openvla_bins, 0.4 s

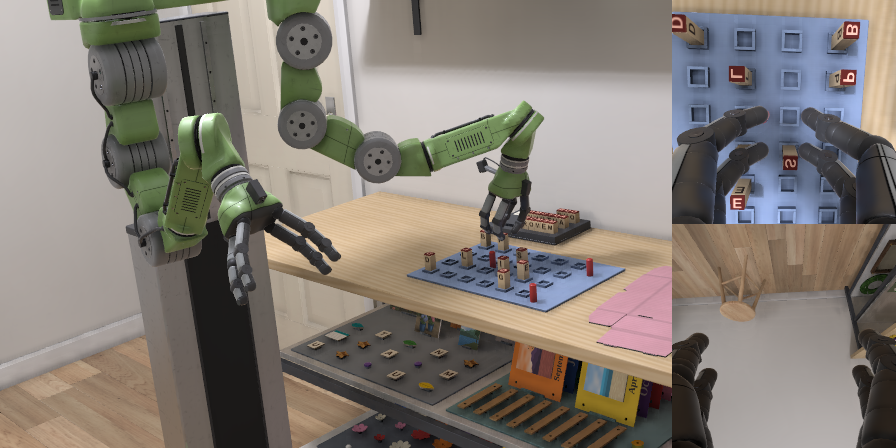R -69 72 1331, 51 79 -34, 77 -25 58, 126, tips 18 -74 147, 18 74 147, -18 74 147, -18 -74 147. L 366 10 2058, -7 87 49, 74 -28 61, 28, tips 18 22 146, 18 -22 147, -18 -22 146, -18 22 147. Base. Camera 1518, -10 -95 -28

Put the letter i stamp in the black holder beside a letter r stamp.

128 128 128 128 128 128 255 128 128 128 128 128 128 128 128 128 128 128 128 114 152 96 128 127 130 58 128 128 128 128 128 128 128 128 128 128 128 128 128 128 128
